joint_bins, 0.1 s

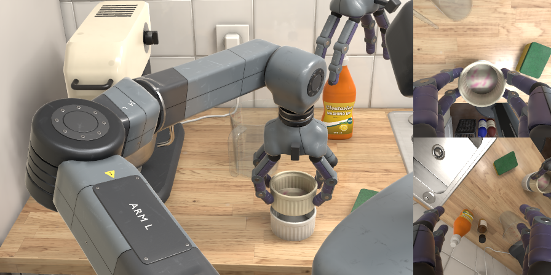R joints 148 73 -132 83 -77 106 95, 553 -493 257, 0 0 -100, 0 100 0, 151, tips 22 -87 176, 22 87 176, -22 87 176, -22 -87 176. L joints 107 2 -100 85 -78 75 -56, 477 -240 95, 12 -13 -98, -73 -68 0, 71, tips 23 44 176, 22 -46 176, -22 -45 176, -22 44 175. Torso joints 605. Camera -162 462 774, 68 -53 -51, -64 -77 -5

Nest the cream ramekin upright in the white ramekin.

128 128 128 128 128 128 128 255 128 128 128 128 128 128 128 128 128 128 128 128 127 128 127 128 128 127 128 94 128 128 128 128 128 128 128 128 128 128 128 128 128
